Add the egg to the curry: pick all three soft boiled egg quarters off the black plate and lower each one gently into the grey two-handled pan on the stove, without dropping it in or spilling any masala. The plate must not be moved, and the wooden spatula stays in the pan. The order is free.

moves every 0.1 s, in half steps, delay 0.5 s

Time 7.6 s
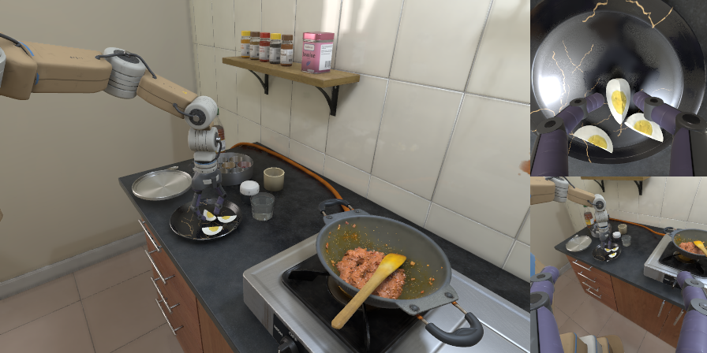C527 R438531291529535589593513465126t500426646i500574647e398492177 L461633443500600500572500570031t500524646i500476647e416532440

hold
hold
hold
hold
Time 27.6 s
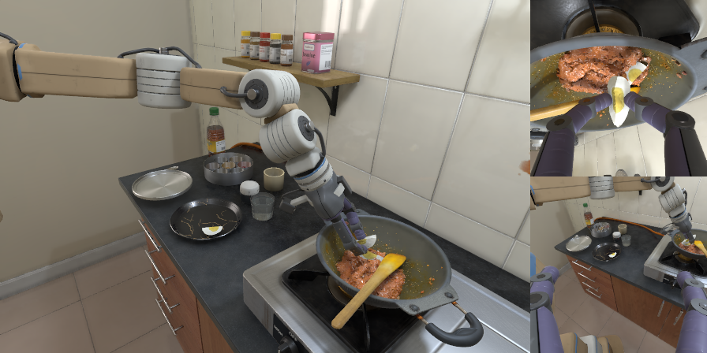C527 R438531291529535589593513465126t500426646i500574647e398492177 L544593359559580500519486597011t500514646i500486647e456528389

hold
hold
hold
hold
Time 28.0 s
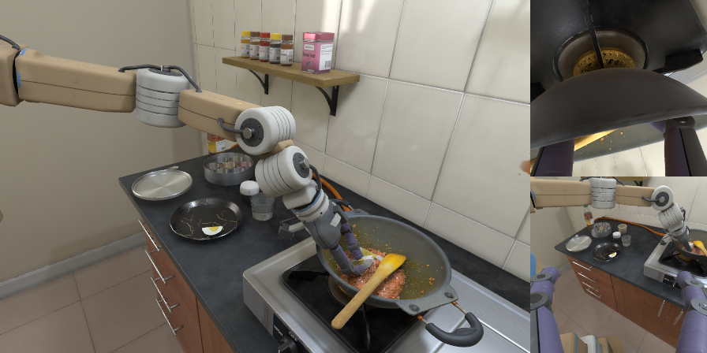C527 R438531291529535589593513465126t500426646i500574647e398492177 L544600360561579504518482597011t500514646i500486647e456533387

L494498501
L495498504
L495498504
hold
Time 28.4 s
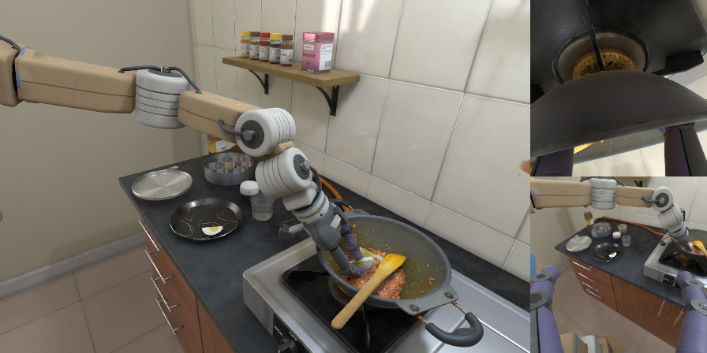C527 R438531291529535589593513465126t500426646i500574647e398492177 L544601360561579504518482597011t500514646i500486647e456533387

hold
hold
Lt500499500i500502500
Lt500503500i500498500
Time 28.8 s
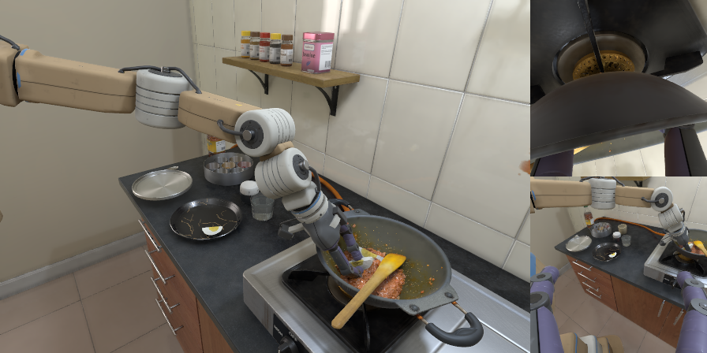C527 R438531291529535589593513465126t500426646i500574647e398492177 L544601360561579504518482597011t500514646i500486647e456533388

Lt500507500i500494500
Lt500508500i500493500
Li500492500
Li500494500
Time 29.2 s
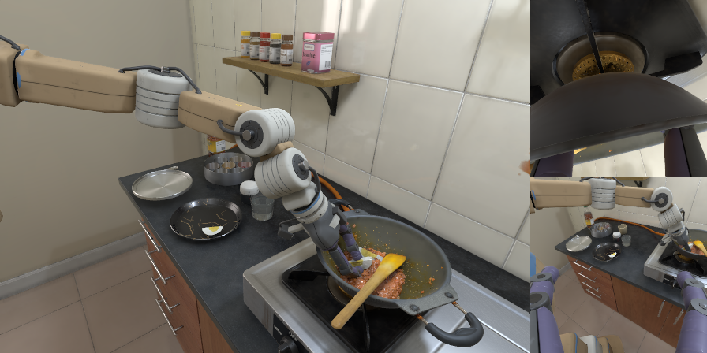C527 R438531291529535589593513465126t500426646i500574647e398492177 L544601360561579504518482597011t500514646i500486647e456533388

Li500495500
hold
hold
hold
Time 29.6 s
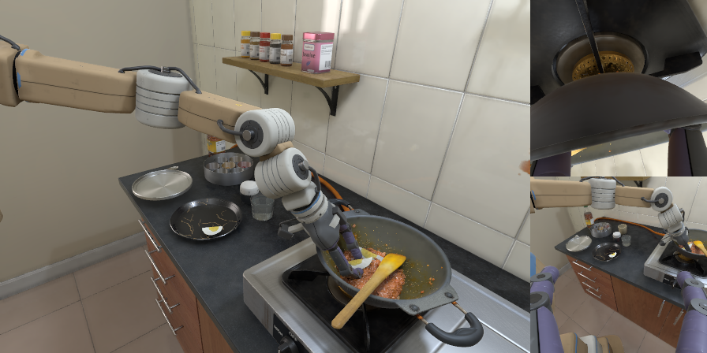C527 R438531291529535589593513465126t500426646i500574647e398492177 L544601360561579504518482597025t500522646i500480647e456533388

hold
L496482502498500499500i500499500
L496462502494502501500i500500501
L495436504489504504500i500501500
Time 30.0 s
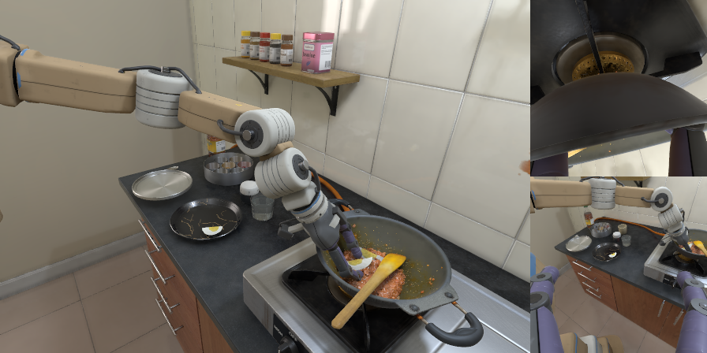C527 R438531291529535589593513465126t500426646i500574647e398492177 L544601360561579504518482597029t500522646i500476646e456533388

L490416510484504508500i500502500
L474410523477506510500
L456412537472506514500
L438432553473506515500i500501500
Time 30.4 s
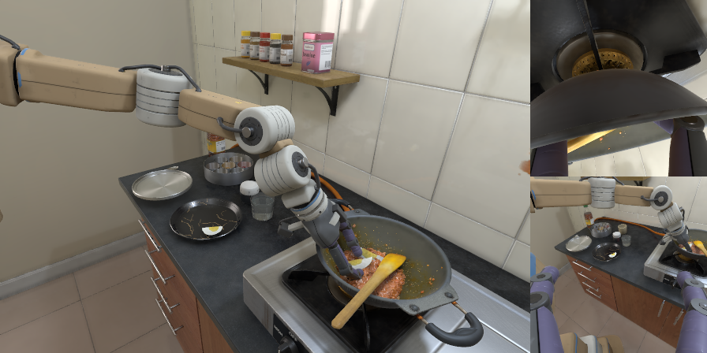C527 R438531291529534589593513465126t500426646i500574647e398492177 L544597360561579502518483597030t500522646i500476647e456531390

L427454565476504514500
L419478569486500512500
L416492569495498509500e446498579
L414506568501496506500e441496576
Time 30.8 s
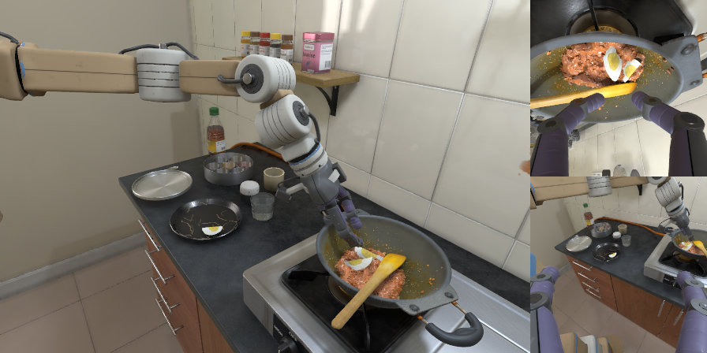C527 R438531291529534589593513465126t500426646i500574647e398492177 L539580364555582487522500597029t500522646i500477647e453523401

L414518565502496504500e435502571
L415530563501494506500e434506562
L420536564501494506500
L425544561502494504500
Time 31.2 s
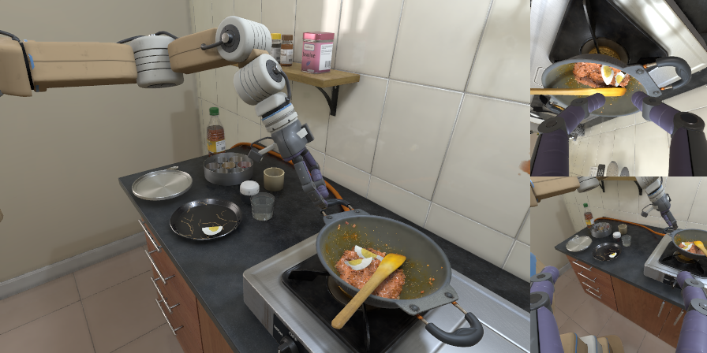C527 R438531291529535589593513465126t500426646i500574647e398492177 L523574378549584478522512597028t500522646i500478647e443522419

L426550556502494504500
L427556555502494504500
L430558554502494504500
L433558554504494505500
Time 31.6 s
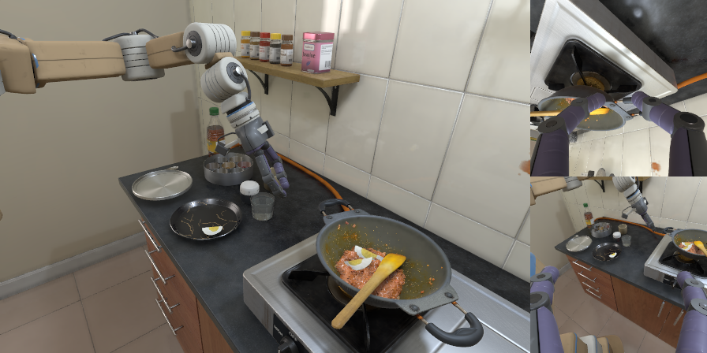C527 R438531291529535589593513465126t500426646i500574647e399492177 L506580393548586482518511598028t500522646i500478647e428523434

L433558554506494512500
L434558552509494525500
L437560552511496534500
L441564550512496540500
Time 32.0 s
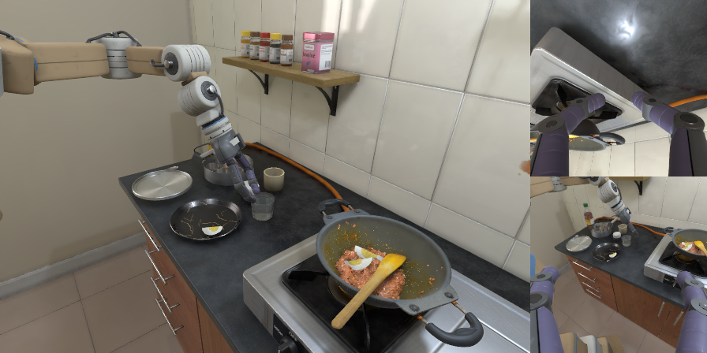C527 R438531291529535589593513465126t500426646i500574647e399492177 L492592405546587485513510599028t500522646i500478647e413523442

L444568545511496541500
L453572537509496537500
L465572529507496531500
L479556517506498522500
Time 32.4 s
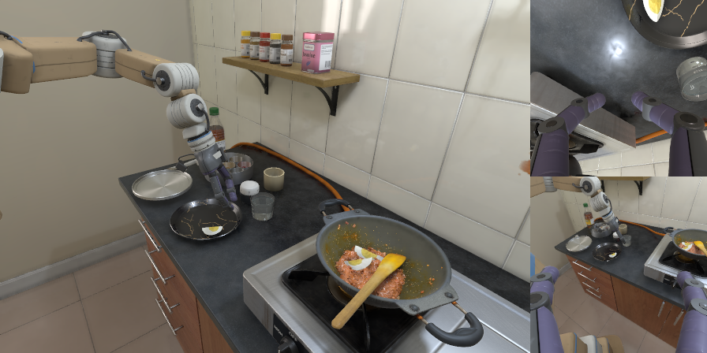C527 R438531291529535589593513465126t500426646i500574647e399492177 L478606417533594492508506600028t500522646i500478647e408523444

L488540506503500512500
L494518501502500504500
L496504499
hold
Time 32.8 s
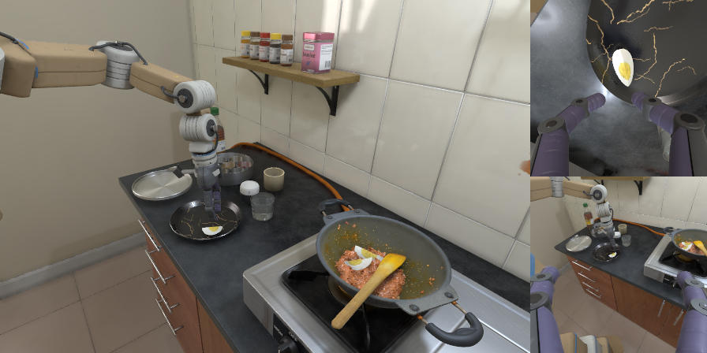C527 R438531292529535589593513465126t500426646i500574647e399492177 L468622426506600498504501600028t500522646i500478647e416529440

L498496499
hold
hold
L500496497
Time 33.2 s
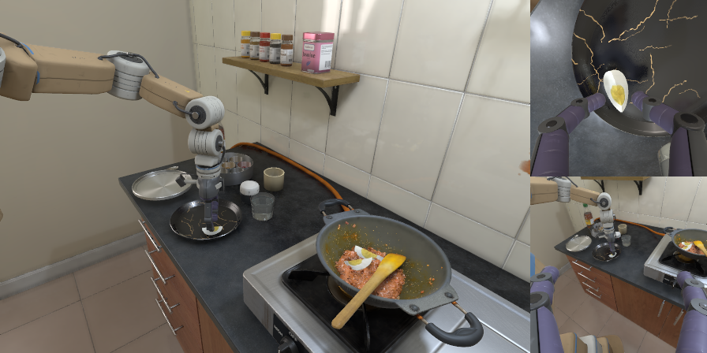C527 R438531291529535589593513465126t500426646i500574647e398492177 L466628427501600500504500600028t500522646i500478647e420533438

L501494496
hold
hold
hold
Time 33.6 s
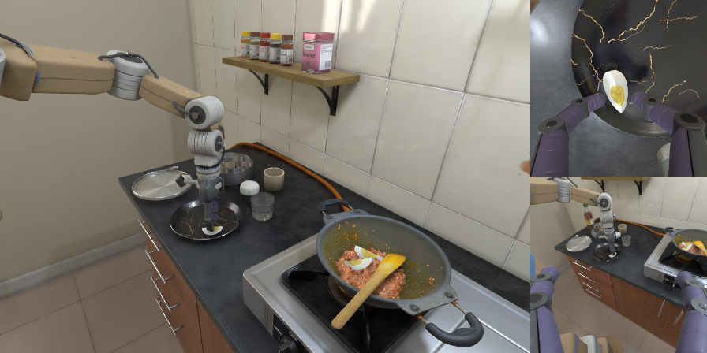C527 R438531291529535589593513465126t500426646i500574647e399492177 L466628427501600500504500600028t500522646i500478647e420533438

hold
hold
hold
Lt500501500i500499500
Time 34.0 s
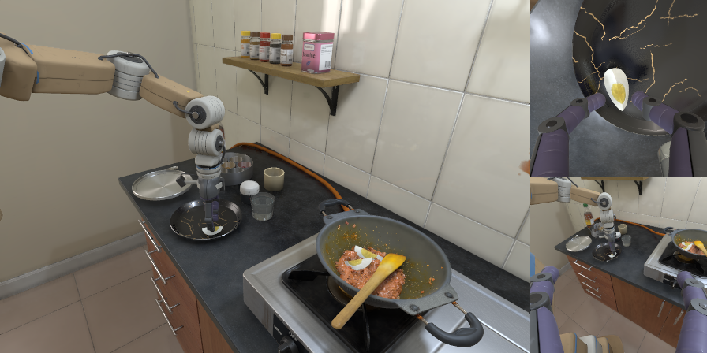C527 R438531291529535589593513465126t500426646i500574647e399492177 L467628427501600500504500600028t500522646i500478647e420533438

L497500498502492501500t500502500
L495502496502482501500
L494504495500478500500
L492506497500478500500
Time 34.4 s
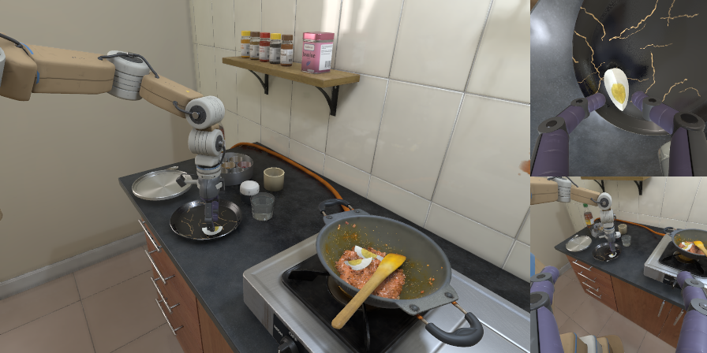C527 R438531291529535589593513465126t500426646i500574647e399492177 L467628427501600500504500600028t500522646i500478647e420533438

L494506498500484500500
L497508498
L498494499500502500500
L498488499500502500500
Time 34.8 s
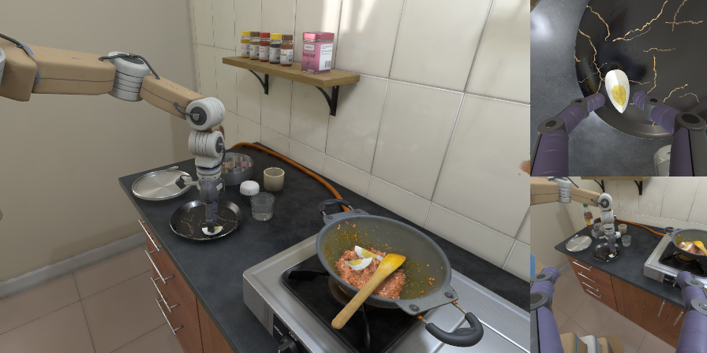C527 R438531291529535589593513465126t500426646i500574647e399492177 L466629426500600500494500600031t500524646i500477647e420533437

hold
hold
hold
hold
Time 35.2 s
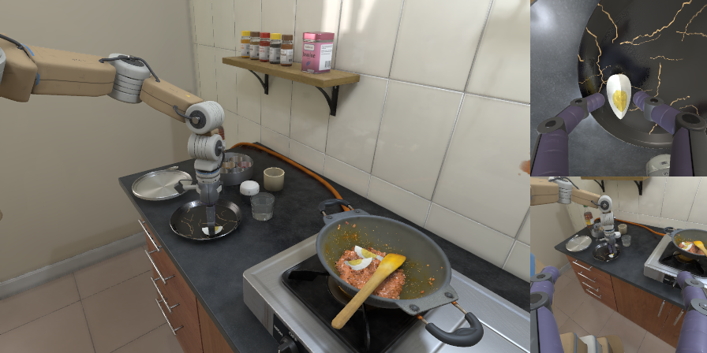C527 R438531292529535589593513465126t500426646i500574647e399492177 L466630426500600500487500599031t500524646i500477647e420534437

L497498498500498500500
L497500498
L497504500500498500500
L497506500
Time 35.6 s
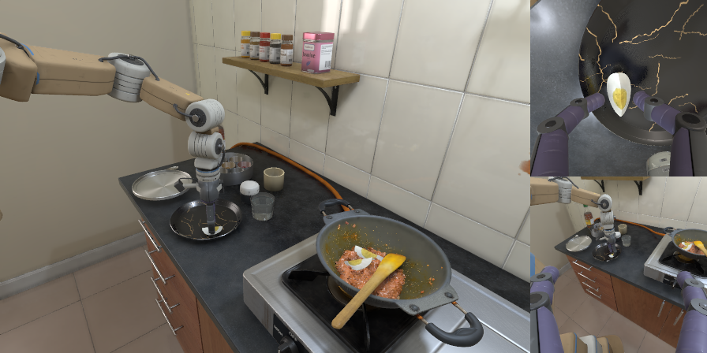C527 R438531291529535589593513465126t500426646i500574647e399492177 L466629426500600500487500599031t500524646i500477647e420534437

L497506498
L497504498501498498500
L497504500
L497504500
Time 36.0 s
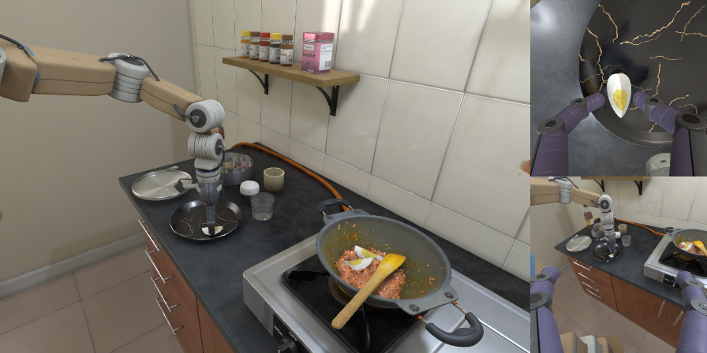C527 R438531291529535589593513465126t500426646i500574647e399492177 L466630426500600500486500599031t500524646i500477647e420534437

L497504500
L499504502
L497504500
L497504498
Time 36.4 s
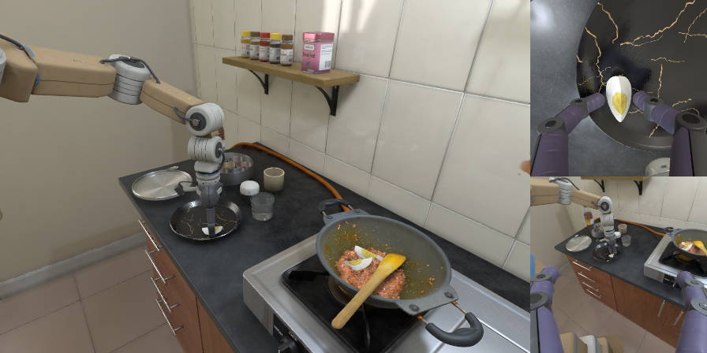C527 R438531291529535589593513465126t500426646i500574647e399492177 L466632426500600500485500599031t500524646i500477647e420535437

L498496499i500499500
hold
hold
hold
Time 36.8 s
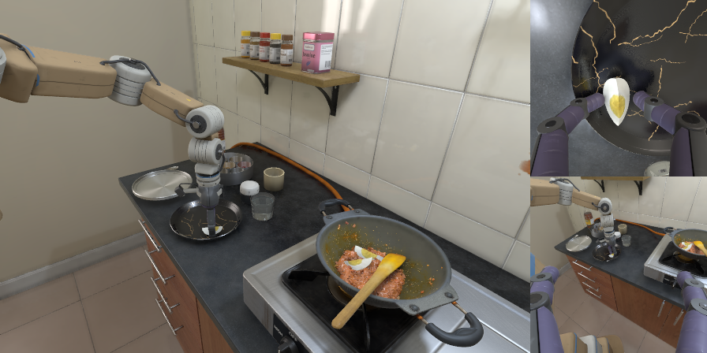C527 R438531291529535589593513465126t500426646i500574647e399492177 L466633427500600500485500599030t500524646i500477646e420536437

L497496498
hold
Lt500491500i500507501
Lt500488500i500511500
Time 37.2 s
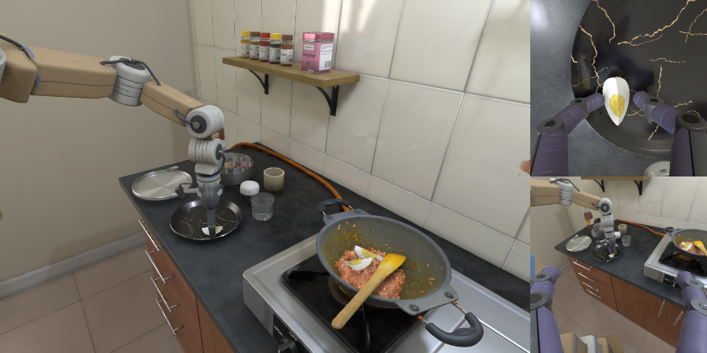C527 R438531292529535589593513465126t500426646i500574647e399492177 L466633427500600500485500599031t500525646i500477646e421536437

Lt500491500i500509500
Lt500498499i500503499
Lt500498499i500504499
hold
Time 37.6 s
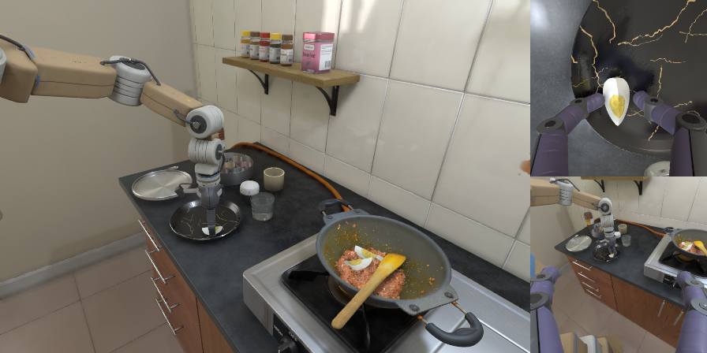C527 R438531291529535589593513465126t500426646i500574647e399492177 L466633427500600500485500599028t500523646i500478647e420536437

hold
hold
hold
hold
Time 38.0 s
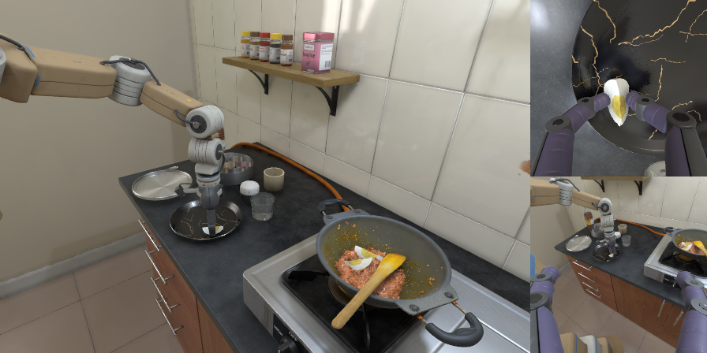C527 R438531291529535589593513465126t500426646i500574647e399492177 L466633427500600500485500599015t500516646i500484647e420536437

hold
L496498499
hold
hold
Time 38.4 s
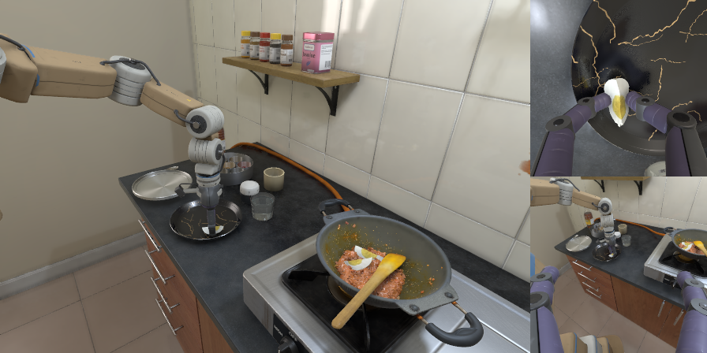C527 R438531291529535589593513465126t500426646i500574647e399492177 L466633427500600500485500599013t500515646i500485647e420536437

L497496498
hold
L498492499
L498488499
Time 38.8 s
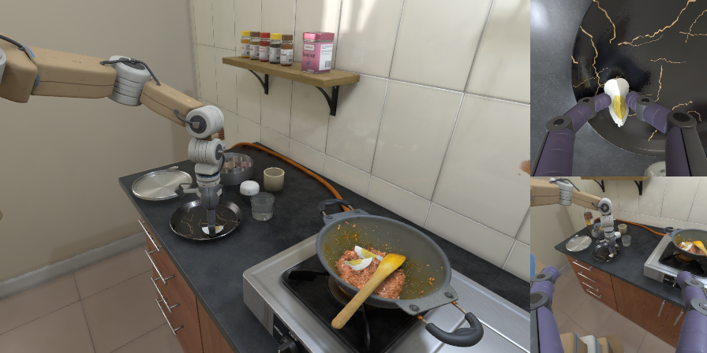C527 R438531291529535589593513465126t500426646i500574647e399492177 L466633427500600500485500599013t500515646i500485647e420535437

L498480499
L498476499
L496474499
L497474498
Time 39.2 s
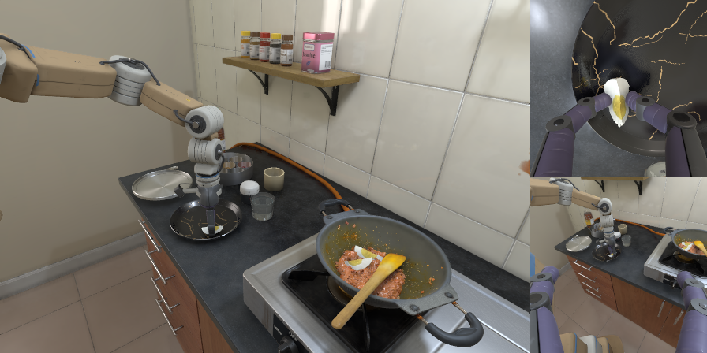C527 R438531292529535589593513465126t500426646i500574647e399492177 L465633427500600500485500599013t500515646i500485647e420535437

L498482499
hold
L498496499
hold
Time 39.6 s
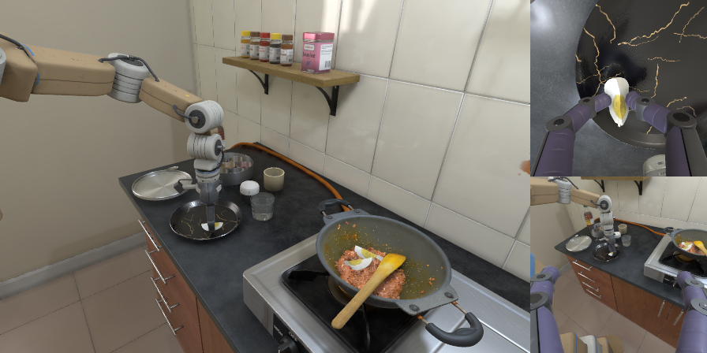C527 R438531291529535589593513465126t500426646i500574647e399492177 L465629427500600500485500599013t500515646i500485647e419533438

L497494498
L498484496
L502470494499500494500
L507454488497500488500
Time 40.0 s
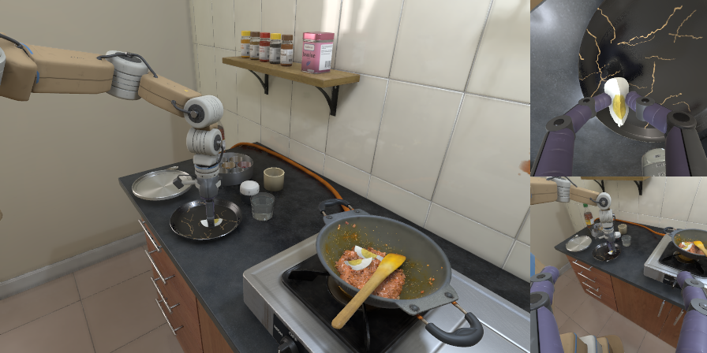C527 R438531291529535589593513465126t500426646i500574647e399492177 L465627427500600500485500599013t500515646i500485647e419533438

L513440480496500482500
L525428468494500472500
L536426457491500465500
L546428447488502460500
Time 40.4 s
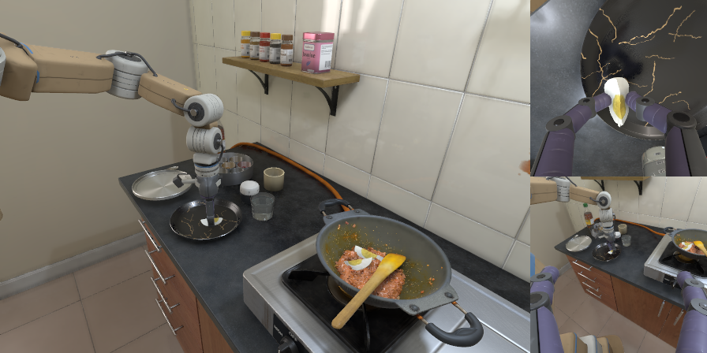C527 R438531291529535589593513465126t500426646i500574647e399492177 L466624426502600500485500599013t500515646i500485647e418531439

L553432442485502461500
L556432437484502465500
L559434437487502475500
L559434437490502487500
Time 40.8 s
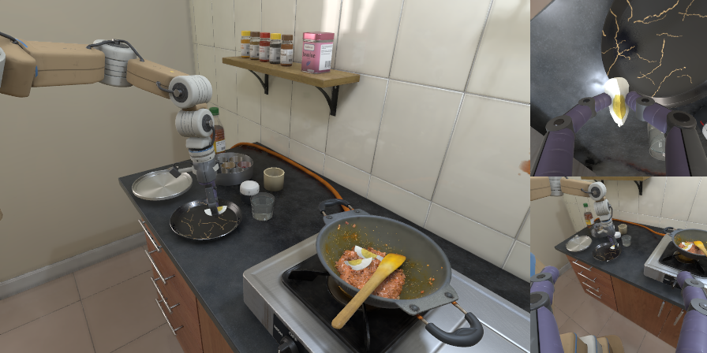C527 R438531291529535589593513465126t500426646i500574647e399492177 L472611420521598496486507599013t500515646i500485647e411525443

L559436437492502494500
L563436435494502498500
L563440435496502499500
L566444432496502499500e582494450
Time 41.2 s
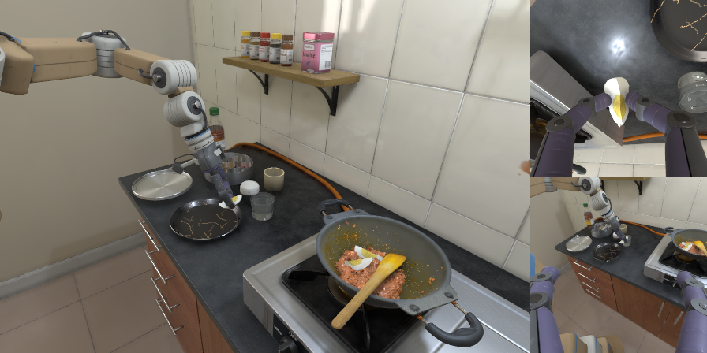C527 R438531292529535589593513465126t500426646i500574647e399492177 L484597407543589486490520598013t500515646i500485647e408523444

L567450430494502498500e577484446
L568458429e574476441
L569468427497502498500e572476434
L575476424495502496500e565482429
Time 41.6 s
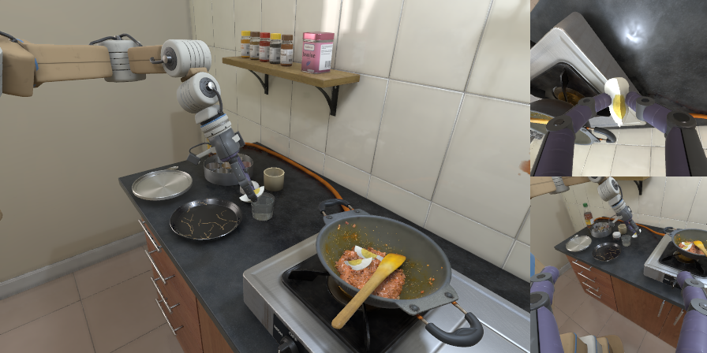C527 R438531291529535589593513465126t500426646i500574647e399492177 L498584394545587481492525597013t500515646i500485647e423525437

L573486422495502496500e564488421
L573498422
L572510424499500494500
L568526429506498492500
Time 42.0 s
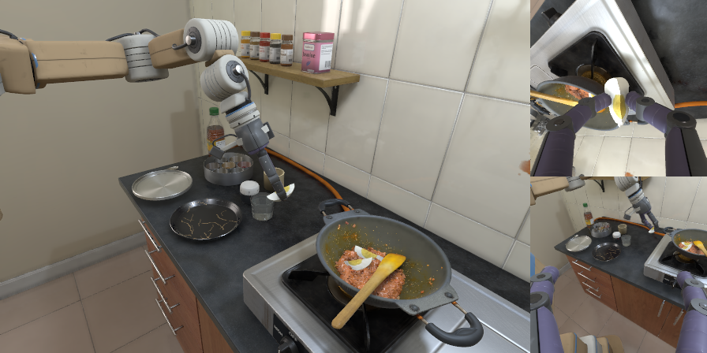C527 R438531291529535589593513465126t500426646i500574647e399492177 L513575379545586478494528596013t500515646i500485647e439521425

L562544434515496491500
L545566449518494494500
L529582466516494495500
L511580486511496496500
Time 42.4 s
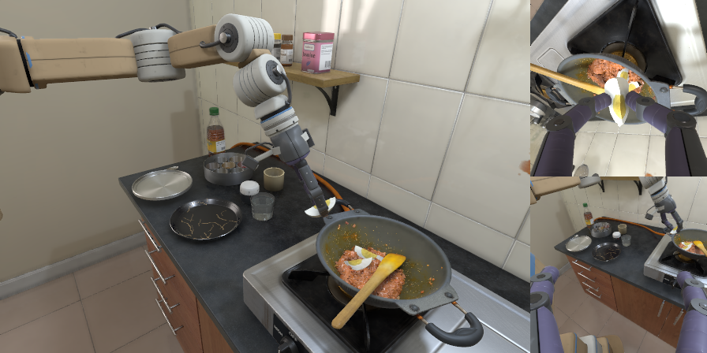C527 R438531291529535589593513465126t500426646i500574647e399492177 L529575362546585475496531595013t500515646i500485647e451519407

L500566497507498498500
L496548502
L494532501503500500500
hold
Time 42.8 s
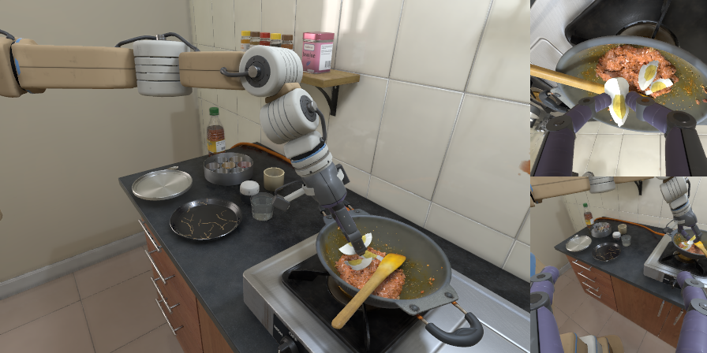C527 R438531291529535589593513465126t500426646i500574647e399492177 L540588351550585486494520598013t500515646i500485647e457523387

L494504501
hold
hold
hold
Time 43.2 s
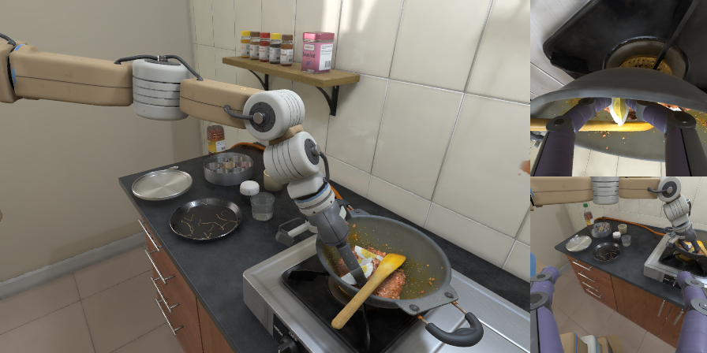C527 R438531291529535589593513465126t500426646i500574647e398492177 L541599350551585489493517598013t500515646i500485647e457529382

hold
L495496504
L494496505
hold
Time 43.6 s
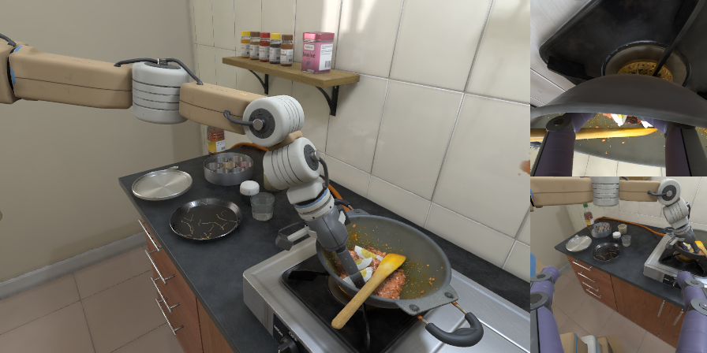C527 R438531291529534589593513465126t500426646i500574647e398492177 L541600350551586489493517598013t500515646i500485647e457529382

L494498501
hold
hold
Li500502499
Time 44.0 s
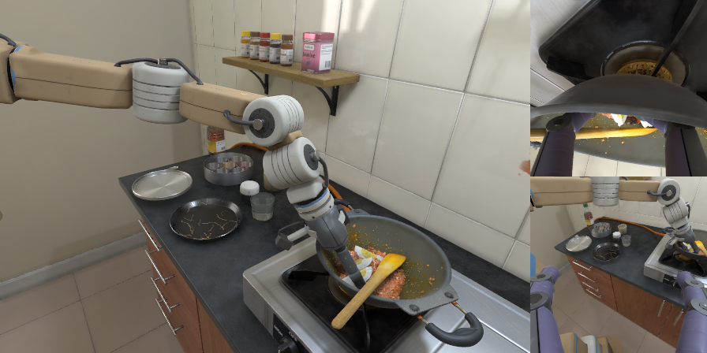C527 R438531291529534589593513465126t500426646i500574647e399492177 L541600351551585489493517598013t500515646i500485647e457529383

Lt500501500i500500499
Lt500505500i500495500
Lt500507500i500493500
Lt500506500
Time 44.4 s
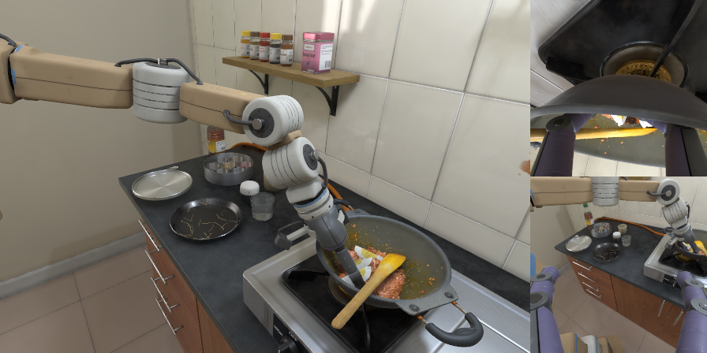C527 R438531291529535589593513465126t500426646i500574647e398492177 L541600351551586489493517598013t500515646i500485647e457529383

hold
hold
hold
hold
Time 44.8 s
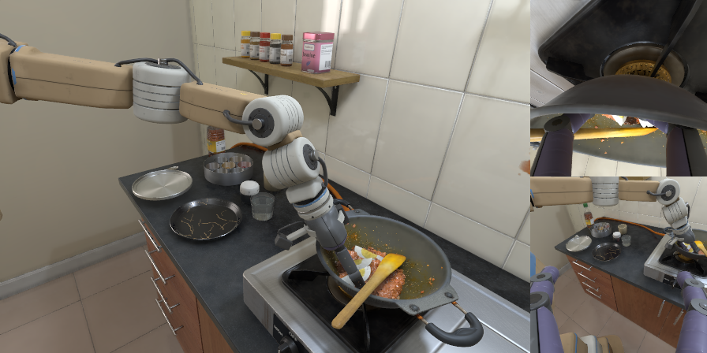C527 R438531291529535589593513465126t500426646i500574647e398492177 L541600351551586489493517598021t500519646i500482646e457529383

hold
L496480502
L496460502498500499500
L493434502493502499500
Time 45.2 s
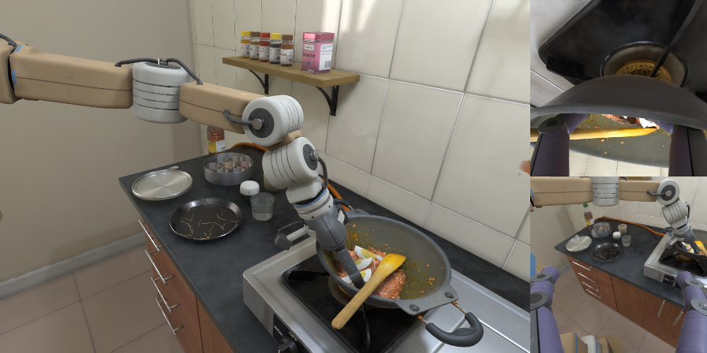C527 R438531291529534589593513465126t500426646i500574647e398492177 L541600351551586489493517598027t500522646i500478647e457529383

L492414504490502500500
L480400510486504502500
L465396516483504502500
L453406524484504505500
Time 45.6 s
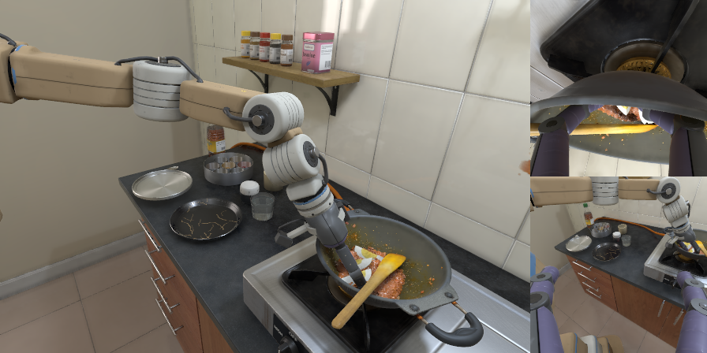C527 R438531291529534589593513465126t500426646i500574647e398492177 L541596351551585489493517598028t500523646i500478647e457527384

L448422525487504507500
L456450517496502502500
L473472509505500494500
L486488502
